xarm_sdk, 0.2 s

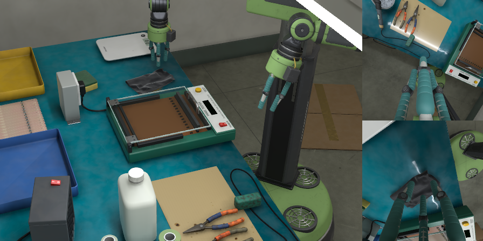R 104 -458 817, 1 0 -100, -79 61 -1, 40. L 506 67 1037, 31 -21 -93, 12 -96 25, 30. Camera 1810 391 1974, -73 -32 -60, -42 91 2
right.set_servo_cartesian([104.4, -458.3, 817.4, -179.4, 0.2, -127.7])
right.set_gripper_position(335)
left.set_servo_cartesian([506.0, 67.0, 1037.1, 164.7, -15.8, 11.5])
left.set_gripper_position(253)

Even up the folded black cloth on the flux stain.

right.set_servo_cartesian([115.9, -460.5, 837.1, -172.7, -4.8, -123.4])
right.set_gripper_position(352)
left.set_servo_cartesian([506.1, 66.8, 1037.2, 164.7, -15.8, 11.5])
